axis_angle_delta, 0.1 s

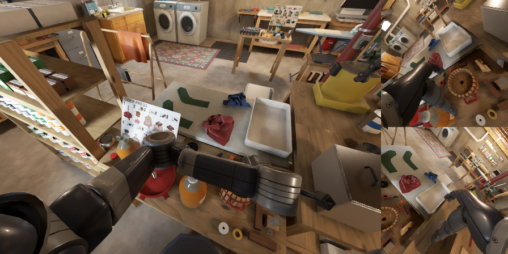R 442 -389 1388, 0 0 -100, 100 0 0, 96, tips 15 -12 123, 23 106 124, 6 106 125, -10 40 66, -21 39 60. L 328 -178 1100, 0 0 -100, -97 24 0, 96, tips 15 12 123, 23 -106 124, 6 -106 125, -10 -40 67, -21 -39 59. Base. Camera 110 9 1572, 67 8 -74, 12 -99 0

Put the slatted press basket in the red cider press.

right position: 0.3 -0.3 -0.2; rotation: 0.76 0.65 -0.05 0.1; thumb: 0.0 0.0 0.0; index: -0.1 0.0 0.0; middle: -0.1 0.0 0.0; ring: 0.0 0.0 0.0; little: 0.0 0.0 0.0
left position: 0.2 -0.2 -0.1; rotation: 0.72 0.69 0.04 0.1; thumb: 0.0 0.0 0.0; index: -0.1 0.0 0.0; middle: 0.0 0.0 0.0; ring: 0.0 0.0 0.0; little: 0.0 0.0 0.0
base: 0.0 0.0 0.0
